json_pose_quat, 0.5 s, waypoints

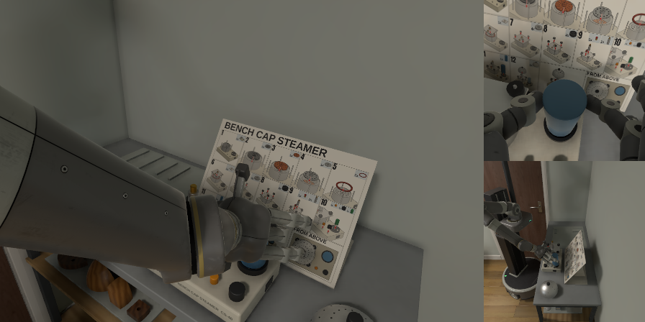R 578 -149 966, 70 46 -54, 57 -82 4, 49, tips 0 -37 175, 30 94 177, 0 35 177, -30 95 176. Base. Camera 282 -511 1342, 51 73 -45, 84 -54 7
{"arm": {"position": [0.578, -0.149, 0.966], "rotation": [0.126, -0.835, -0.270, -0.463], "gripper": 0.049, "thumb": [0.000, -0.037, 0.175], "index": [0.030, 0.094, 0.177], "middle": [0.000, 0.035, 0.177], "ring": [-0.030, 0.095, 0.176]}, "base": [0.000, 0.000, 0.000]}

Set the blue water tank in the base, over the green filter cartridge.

{"arm": {"position": [0.582, -0.149, 0.965], "rotation": [0.127, -0.835, -0.270, -0.462], "gripper": 0.034, "thumb": [0.000, -0.012, 0.168], "middle": [0.000, -0.001, 0.165], "ring": [-0.030, 0.094, 0.176]}}
